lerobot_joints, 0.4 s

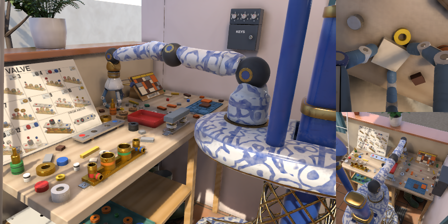R joints 12 80 40 26 -41 79 -87, 724 -44 795, 2 -1 -100, -3 100 -1, 53, tips 0 -34 146, 31 17 146, -30 16 146. Torso joints 485. Base. Camera -123 893 1193, 47 -82 -32, -86 -50 3
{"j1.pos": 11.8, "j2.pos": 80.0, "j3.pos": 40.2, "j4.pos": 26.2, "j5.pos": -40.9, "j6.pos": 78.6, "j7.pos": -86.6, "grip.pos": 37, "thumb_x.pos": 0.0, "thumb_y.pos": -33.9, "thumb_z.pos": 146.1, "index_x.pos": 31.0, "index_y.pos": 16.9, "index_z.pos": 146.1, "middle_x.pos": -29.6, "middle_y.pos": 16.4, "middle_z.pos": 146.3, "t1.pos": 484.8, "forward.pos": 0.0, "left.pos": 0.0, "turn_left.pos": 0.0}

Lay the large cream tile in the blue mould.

{"j1.pos": 17.5, "j2.pos": 72.1, "j3.pos": 43.6, "j4.pos": 38.6, "j5.pos": -42.6, "j6.pos": 79.0, "j7.pos": -76.3, "grip.pos": 27, "thumb_x.pos": 0.0, "thumb_y.pos": -29.6, "thumb_z.pos": 144.9, "index_x.pos": 21.6, "index_y.pos": 13.0, "index_z.pos": 143.8, "middle_x.pos": -20.5, "middle_y.pos": 12.4, "middle_z.pos": 144.0, "t1.pos": 486.0, "forward.pos": 0.1, "left.pos": -0.1, "turn_left.pos": 0.0}
